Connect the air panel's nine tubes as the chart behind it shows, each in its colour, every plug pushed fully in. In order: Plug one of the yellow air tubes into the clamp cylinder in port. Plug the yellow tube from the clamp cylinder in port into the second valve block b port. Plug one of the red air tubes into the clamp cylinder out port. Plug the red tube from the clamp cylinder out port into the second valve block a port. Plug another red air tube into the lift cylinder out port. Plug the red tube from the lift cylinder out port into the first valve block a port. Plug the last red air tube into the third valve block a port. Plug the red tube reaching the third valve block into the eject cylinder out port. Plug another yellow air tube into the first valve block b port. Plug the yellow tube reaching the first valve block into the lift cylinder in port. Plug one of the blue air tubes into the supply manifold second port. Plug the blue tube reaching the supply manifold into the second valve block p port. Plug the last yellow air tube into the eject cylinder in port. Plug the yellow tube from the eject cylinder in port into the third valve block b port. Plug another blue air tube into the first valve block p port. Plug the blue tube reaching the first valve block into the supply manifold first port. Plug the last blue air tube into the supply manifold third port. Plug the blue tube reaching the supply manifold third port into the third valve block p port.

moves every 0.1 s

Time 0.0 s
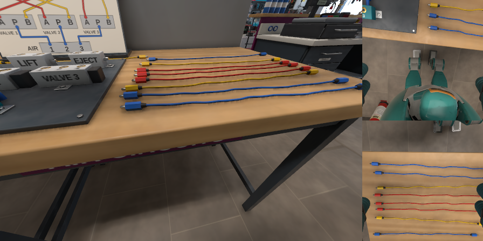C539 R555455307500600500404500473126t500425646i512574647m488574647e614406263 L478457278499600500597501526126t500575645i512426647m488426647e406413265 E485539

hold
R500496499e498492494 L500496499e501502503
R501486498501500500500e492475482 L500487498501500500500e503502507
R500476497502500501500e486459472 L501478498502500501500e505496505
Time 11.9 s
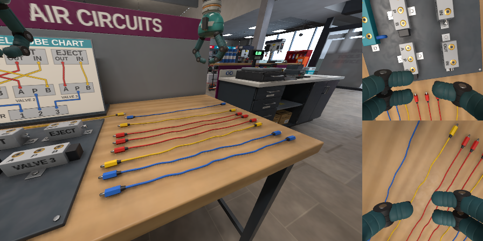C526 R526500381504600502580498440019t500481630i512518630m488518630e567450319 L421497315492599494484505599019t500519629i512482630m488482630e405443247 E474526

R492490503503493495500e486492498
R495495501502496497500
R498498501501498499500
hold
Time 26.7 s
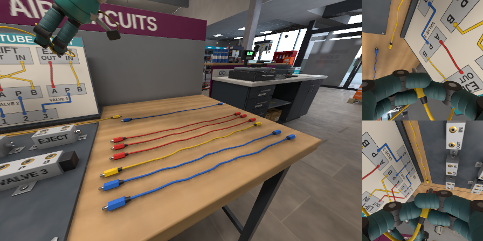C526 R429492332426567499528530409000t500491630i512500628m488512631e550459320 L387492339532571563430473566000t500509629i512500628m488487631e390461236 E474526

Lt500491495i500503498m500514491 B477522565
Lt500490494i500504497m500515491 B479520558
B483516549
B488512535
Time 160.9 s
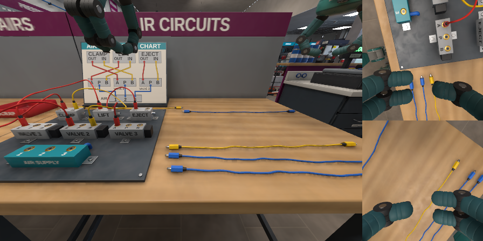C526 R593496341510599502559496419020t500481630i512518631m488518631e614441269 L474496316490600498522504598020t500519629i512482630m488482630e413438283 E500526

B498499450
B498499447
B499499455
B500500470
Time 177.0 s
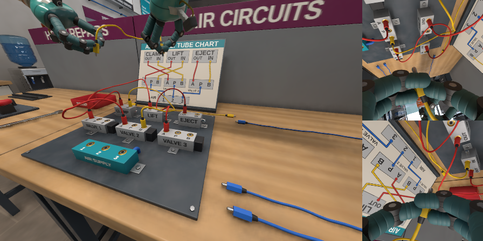C526 R487491356472571565427528438000t500490630i512500628m488512631e573443290 L445491351574567496532470590000t500509630i512500627m488488631e396461279 E500526

R496515500500500499500 L505515502t500490493i500504498m500514491
R493525499501500498500 L508523502
R491531499501500498500 L510526503t500492496i500502500m500513493
R492528499501500499500 L508521502t500493496i500501499m500512493
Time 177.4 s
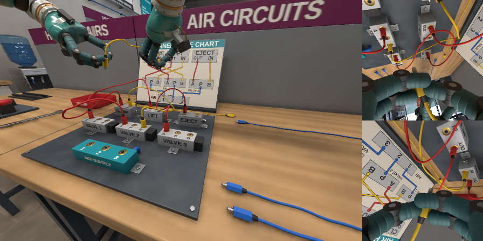C526 R484502356473571565427530438000t500490630i512500628m488512631e570448292 L448501352574567496532470590000t500509630i512500628m488488631e397466280 E500526

R495519499501500499500 L505512501i500501499
R497510499 L502505500t500493496
hold
hold
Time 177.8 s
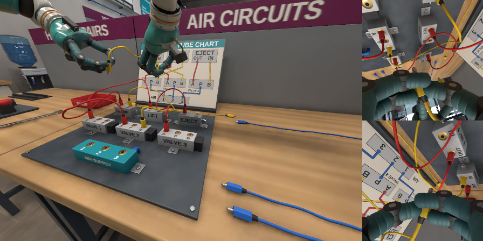C526 R483506356474570566428531438000t500490630i512500628m488512631e568451293 L449503352574567496532470590000t500510630i512500628m488488631e397467280 E500526

hold
hold
hold
hold
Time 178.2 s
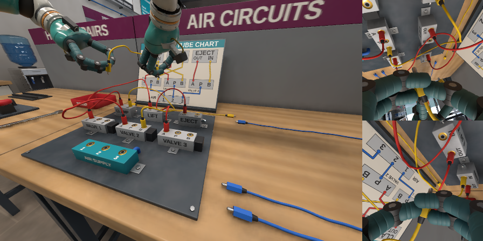C526 R483506356474570566427531438000t500490630i512500628m488512631e568451293 L449503352574567496532470590000t500510630i512500628m488488631e397467280 E500526

hold
hold
hold
R500509502
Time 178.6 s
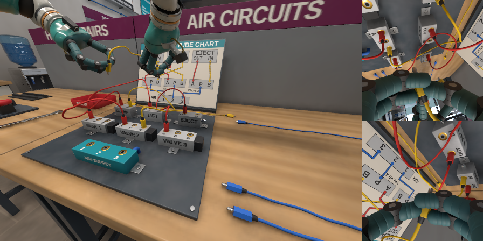C526 R483506356474570566427531438000t500490630i512500628m488512631e568451293 L449503352574567496532470590000t500510630i512500628m488488631e397467280 E500526

R499520504e495509502
R498533506e492516503
R497540508
R498542506
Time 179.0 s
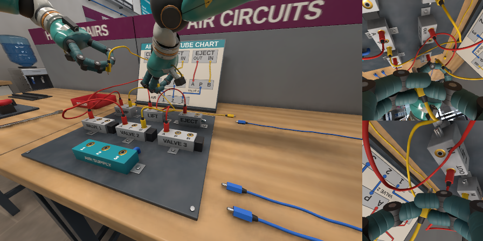C526 R482521359474571566427530438000t500490630i512500628m488512631e566459294 L449503352574567496532470590000t500510630i512500628m488488631e397467280 E500526

R499535504
R499524502
R500514500500500499500
R500506500t500508494m500491496
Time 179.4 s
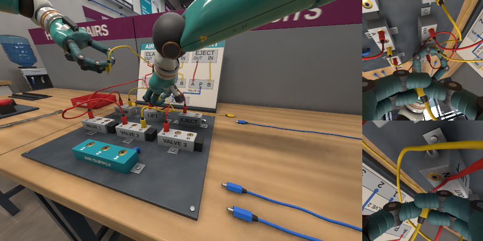C526 R482530359474571566428531438000t500490630i512500628m488512631e564466294 L449503352574567496532470590000t500510630i512500628m488488631e397467280 E500526

hold
R500501500
hold
hold
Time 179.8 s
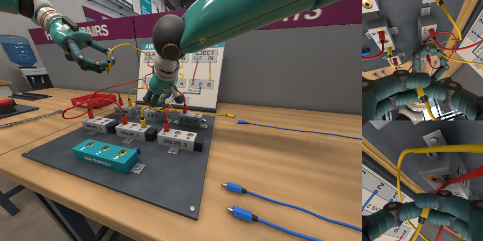C526 R482531359474571566428531438000t500491630i512500628m488513631e563467294 L449503352574567496532470590000t500510630i512500628m488488631e397467280 E500526

hold
hold
hold
hold
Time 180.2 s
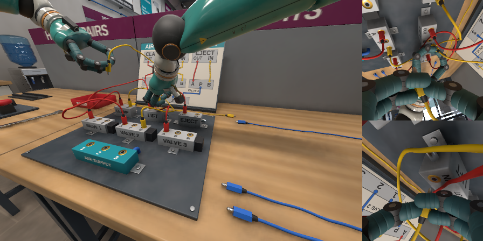C526 R482531359474571566428531438000t500491630i512500628m488513631e563467294 L449503352574567496532470590000t500510630i512500628m488488631e397467280 E500526

hold
hold
R500504500499500502500
R501508500499500504500
R501509500e502504500
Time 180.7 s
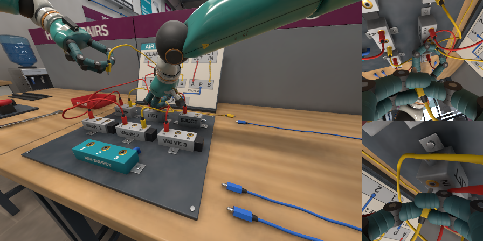C526 R482533359472571565427528438000t500491630i512500628m488513631e564468294 L449503352574567496532470590000t500510630i512500628m488488631e397467280 E500526

R500507500
R500505499
R501505498
R502505497t500510494i500497499m500489495
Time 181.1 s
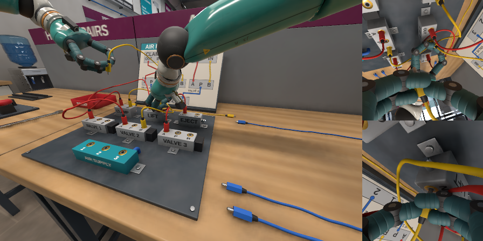C526 R482535359472570565427528438000t500491630i512500628m488513631e564469294 L449503352574567496532470590000t500510630i512500628m488488631e397467280 E500526

R502504495499500500500t500512492i500496498m500488494
R503504494t500513491i500494497m500486493
R503505493t500515490i500493496m500485492
R503506494498500499500t500516488i500492495m500483491
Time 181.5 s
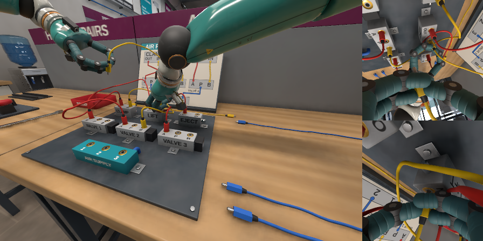C526 R483535358471570565427527438000t500491630i512498628m488513631e566469294 L449503352574567496532470590000t500510630i512500628m488488631e397468280 E500526

R503507495497500498500t500517487i500492494m500482490
R502509496493500497500
R502510496490501496500
R502512496489501495500
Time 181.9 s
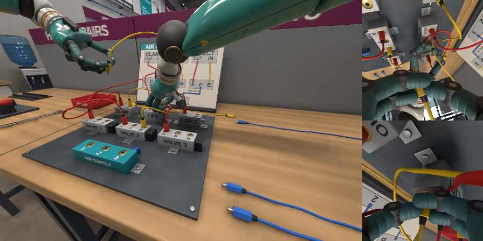C526 R483535357474576560427525436000t500491630i512498628m488513631e564468294 L449503352574567496532470590000t500510630i512500628m488488631e397468280 E500526

R502513496489500495500
R501512497492500497500
hold
hold
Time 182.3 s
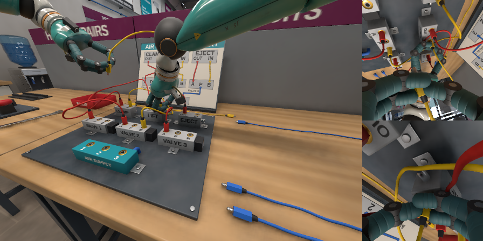C526 R483537357477582553428521434000t500491629i512498628m488513632e561467294 L449503352574567496532470590000t500510630i512500628m488488631e397468280 E500526

hold
hold
hold
hold
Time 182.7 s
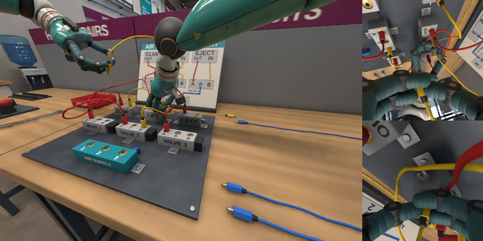C526 R483537357477582553428521434000t500491629i512498628m488513632e561467294 L449503352574567496532470590000t500510630i512500628m488488631e397468280 E500526

R501507496t500517488m500482490
R501505497t500510492i500500497m500488493
R500503498t500498498i500512501m500498497
R500501498t500490501i500518502m500504499
R500500499t500490500i500518503m500505499
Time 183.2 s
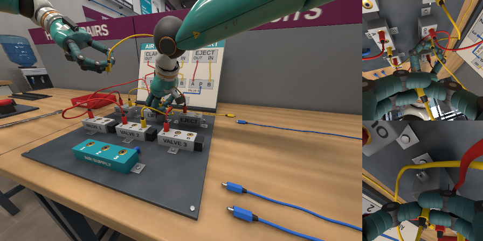C526 R483537357477583551428521434005t500488629i512507628m488514630e561467294 L449503352574567496532470590000t500510630i512500628m488488631e397467280 E500526

R500498501t500491501i500513502m500505500
R500497501t500497500i500509502
R500495499i500507501m500501500
R501488497501500501500t500501500i500501500e505489500
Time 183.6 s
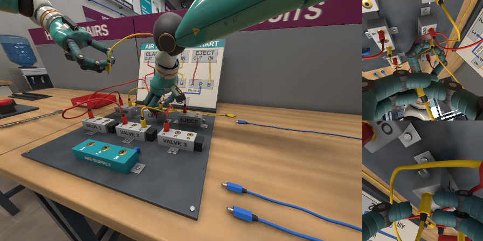C526 R483535357478583551428521434022t500480629i512520631m488518630e561466294 L449503352574567496532470590000t500510630i512500628m488488631e397467280 E500526

R502482494501500502500i500498500 L499501498500497501500
R505476491 L496501492500491501500
R505470487 L492503486500485502500
R505463486i500499500 L490503482500479502500m500513492
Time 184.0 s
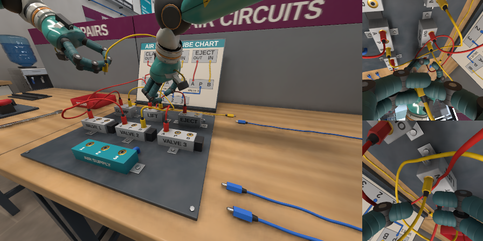C526 R485524353476582552428521434020t500481629i512519631m488518630e566459294 L447503350573568506521470593000t500510630i512500628m488488631e388466273 E500526

R504459486 L489503479499475502500m500512492
R500463482501496501500e512475495 L489505478499474502500m500513492
R495471477502492502500 L492509480500476501500t500491494i500503498m500514491
R487482470503486503500 L496518486500482501500t500489493i500504497m500515490
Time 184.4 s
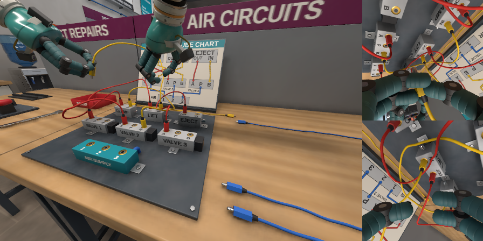C526 R485508345472580553431521431020t500481629i512518631m488518630e572448292 L442506341563570532485470594000t500510630i512500628m488488631e374460255 E500526

R480492464505481503500 L500529493499489501500
R477498461506478504500 L503539500499495500500t500492496i500502499m500513492
R475499459507477505500e510504499 L506544503t500493497i500501500m500512493
R476500460507478505500e507504499 L505540504
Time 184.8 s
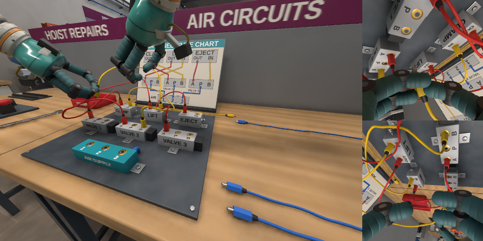C526 R475505328451573548454525415020t500481629i512518631m488518630e577449291 L443521340560571538476471593000t500510630i512500628m488488631e373464254 E500526

R478500463506479504500e504505500 L503534502t500492495m500513492
R483500472504484503500 L501524501t500488492i500503498m500512495
R489501482502489502500 L500515500t500487490i500505496m500514493
R495500492 L500505501t500488492i500504498m500513494
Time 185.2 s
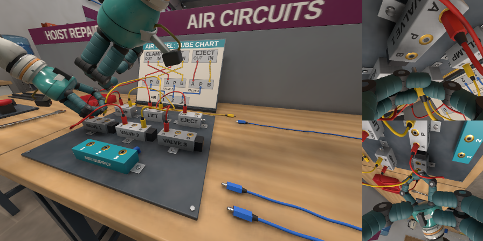C526 R467505315437567539475530408020t500481629i512518631m488518630e578451291 L444532341560571538476471593000t500509630i512500628m488488632e374469256 E500526

R499500498 L500503500t500491494i500502499m500511495
R500500500500500500500
hold
hold
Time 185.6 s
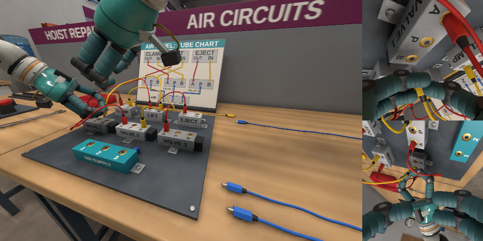C526 R467505314437567538476530408020t500481629i512518631m488518630e578451291 L444533341560571538476471593000t500509630i512500628m488488632e374470256 E500526

L501504500500499500500
L502507501
L502508502500499500500
L501508502
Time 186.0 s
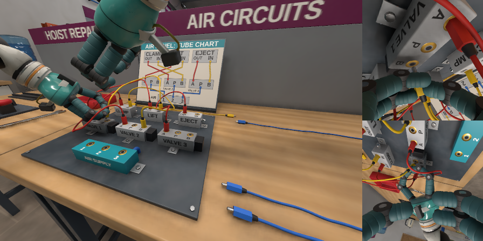C526 R467505314437567538476530408020t500481629i512518631m488518630e578451291 L445535341559571539475470592000t500509630i512500628m488488632e374471257 E500526

L501507500
L501506500
L499504499
L496504498t500490493i500503498m500512494
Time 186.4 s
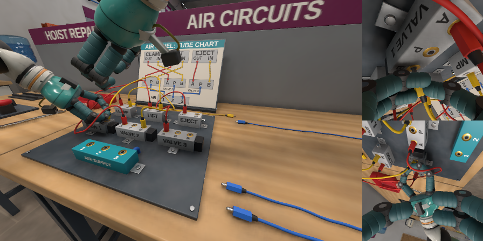C526 R467505314437567538476530408020t500481629i512518631m488518630e578451291 L445537341559570539475470592000t500509630i512500628m488488632e375472257 E500526

L495505497t500489491i500504497m500514493
L494505496t500487490i500505496m500515492
L493505496t500485489i500506495m500516491
L493506496499500501500t500484488i500507495m500518491
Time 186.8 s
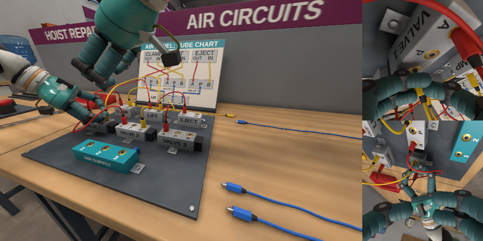C526 R467505314437567538476530408020t500481629i512518631m488518630e578451291 L444537341560570539475470592000t500509630i512501628m488488632e374472256 E500526

L494507496498500503500t500482486i500509494m500519489
L494508497497500505500
L495509497495500507500
L495511497494500509500
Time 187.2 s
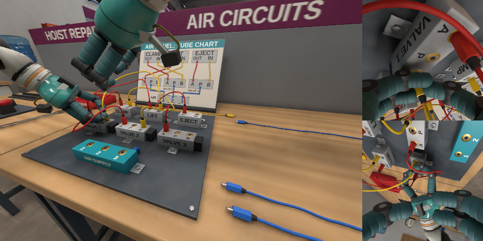C526 R467505314437567538476530408020t500481629i512518631m488518630e578451291 L443537340555575537476472593000t500509630i512502628m488487632e374470257 E500526

L496513497493500509500
L495514497493500509500e508493511
L495512497495500507500
hold
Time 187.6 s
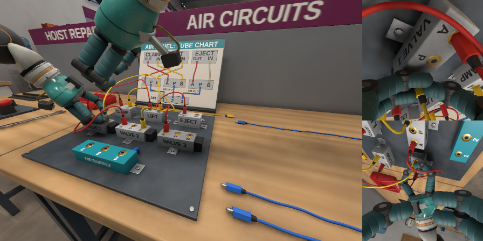C526 R467505314437567538476530408020t500481629i512518631m488518630e577451291 L443539340548582532479475595000t500509630i512502628m488487632e377467261 E500526

hold
hold
hold
hold
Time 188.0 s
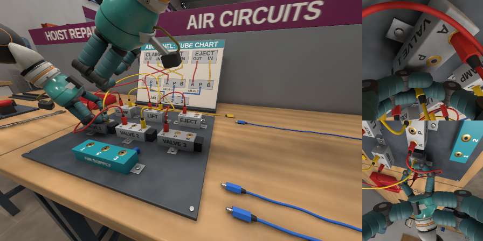C526 R467505314437567538476530408020t500481629i512518631m488518630e577451291 L443539340547582532479475595000t500509630i512502628m488487632e377467261 E500526

hold
L496508497i500507494m500518490
L497505498t500488491i500501497m500514492
L498503499t500500496i500489500m500503496
L499501499t500509500i500485501m500496498
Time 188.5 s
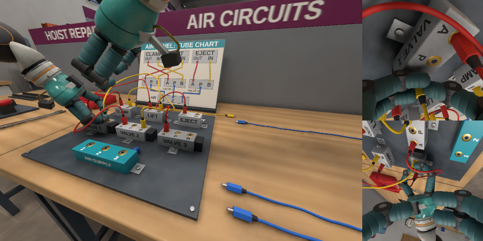C526 R467505314437567538476530408020t500481629i512518631m488518630e578451291 L443539340547583531479476595001t500510629i512497628m488487631e378467262 E500526

L499500500t500511501i500487502m500495499
R500499500 L500497501500500500500t500511502i500488503m500495500
R502493500 L501495501t500504500m500497500
R505486502500499499500 L500494500501500499500m500499500
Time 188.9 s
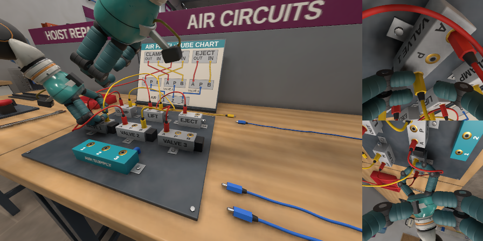C526 R468503314437567538476530408020t500481629i512518631m488518630e578450291 L443537340547583531479476595020t500520630i512483631m488482631e378466262 E500526

R514483507499497497500 L498488497
R525484512499495494500e518476489 L494482495t500499500
R537490516498493491500 L491474494501500500500
R544496519498492489500 L489469492
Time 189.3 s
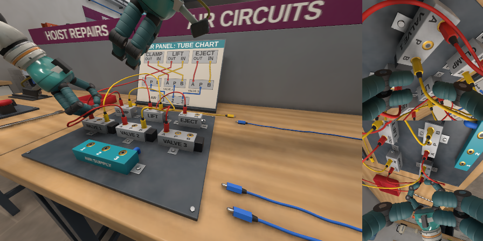C526 R480497320441574532487530406020t500481629i512518631m488518630e586441287 L440528338547582533479475594020t500519630i512482631m488482631e375462258 E500526

R546499520498491489500 L489462492
R546500521498491489500 L490458493499500501500
R546500521498491488500 L497461496498503504500
R546500521498490488500 L506467500496506509500
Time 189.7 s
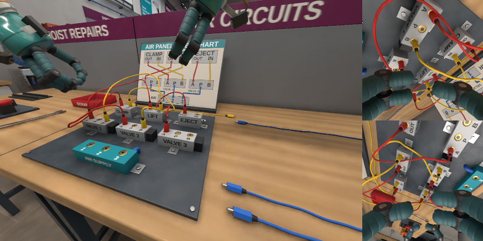C526 R501497329451584523505529404020t500481629i512518631m488518630e596442283 L437511336544585530482476595020t500519630i512482631m488482631e373455253 E500526

R546500521498491488500 L517475505494510514500
R546499521498491488500 L526482509492513519500
R546499521498491488500 L531485511492514521500
R546500521498491489500 L532486511492514522500
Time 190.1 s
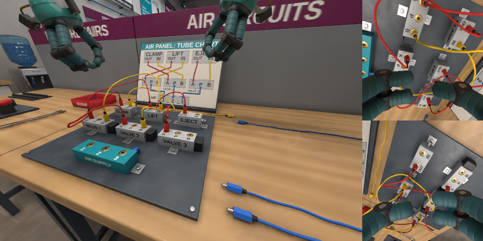C526 R521497338464592515523524406020t500481629i512518631m488518630e599443281 L448502339523596513507485599020t500519630i512482631m488482631e387450269 E500526

R545500520498491489500 L531487510492514522500
R545499520499491488500 L531487510492514522500
R545499520499491488500 L527489508493512519500
R545499521498492488500 L520492506495509514500
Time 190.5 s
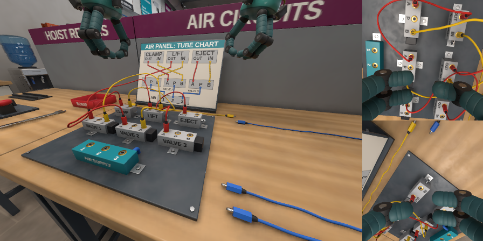C526 R541496347478597508539516409020t500481629i512518631m488518630e598444281 L459497343494600501528501596020t500519630i512482631m488482631e411445285 E500526

R545500521498492488500 L511496503497505508500
R545499520499491488500 L504499501499502503500
R545499520499491488500
R544499520499491488500
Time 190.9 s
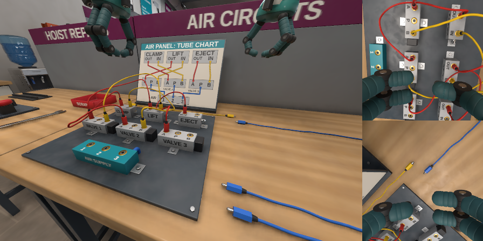C526 R562496357494600504552507415020t500481629i512518631m488518630e594444284 L461496343489599499531504595020t500519630i512482631m488482631e418444287 E500526

R544500520499492488500
R542500519499492489500
R532500514499494491500
R522500510500496494500
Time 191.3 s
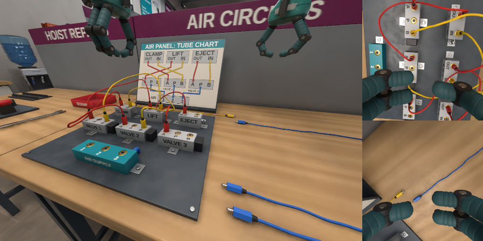C526 R578496364508600502561497421020t500481629i512518631m488518630e584446288 L461496343490599499531504595020t500519630i512482631m488482631e418444287 E500526

R511500506500497496500
R503501502500499498500 L500500500
R500500501
hold
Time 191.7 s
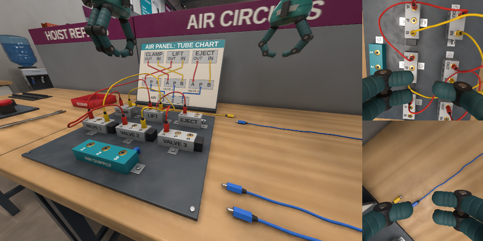C526 R580496365510599502562496422020t500481629i512518631m488518630e581447289 L461496343490599499531504595020t500519630i512482631m488482631e418444287 E500526

hold
B500500499
B502498492
B505494479
B508489464
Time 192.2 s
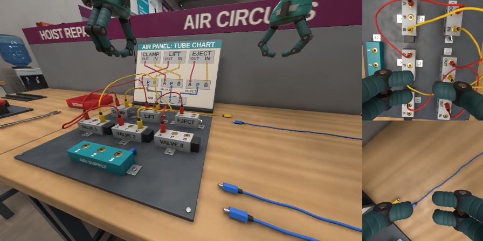C526 R580496365510599503562496422020t500481629i512518631m488518630e583447289 L461496343490599499531504595020t500519630i512482631m488482631e420444289 E500526

B511485451
B513482441
B515479433
B516478429
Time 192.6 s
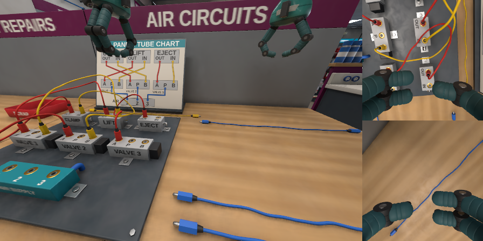C526 R580496365510599503562496422020t500481629i512518631m488518630e582447289 L461496343490599499531504595020t500519630i512482631m488482631e419444287 E500526

B515478429
B514479432
B513481438
B512484447
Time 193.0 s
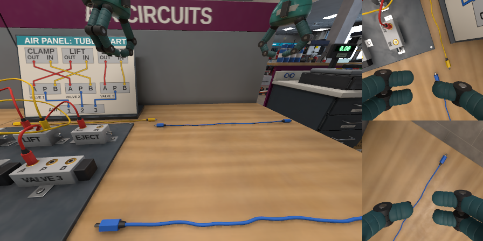C526 R580496365510599503562496422020t500481629i512518631m488518630e581447289 L461496343489599499531504595020t500519630i512482631m488482631e418444287 E500526

B509488459
B506492473
B503496487
hold
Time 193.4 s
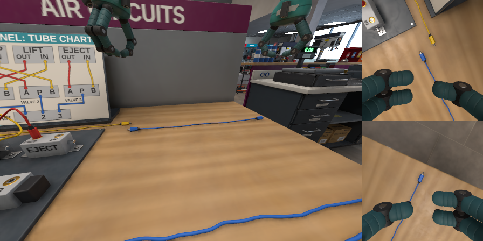C526 R580496365510600503562496422020t500481629i512518631m488518630e581447289 L461496343489599499530504595020t500519630i512482631m488482631e418444287 E500526

hold
hold
hold
R501501500
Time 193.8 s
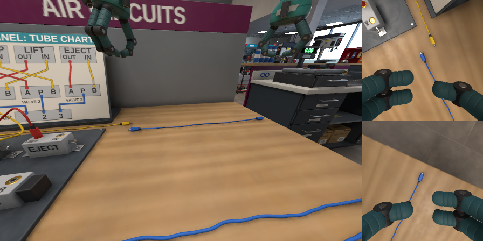C526 R580496365510599503562496422020t500481629i512518631m488518630e581447289 L461496343490599499531504595020t500519630i512482631m488482631e418444287 E500526

hold
hold
R499509500501501497500 L500509500500499503500
R499521500503501493500 L501521499500499508500
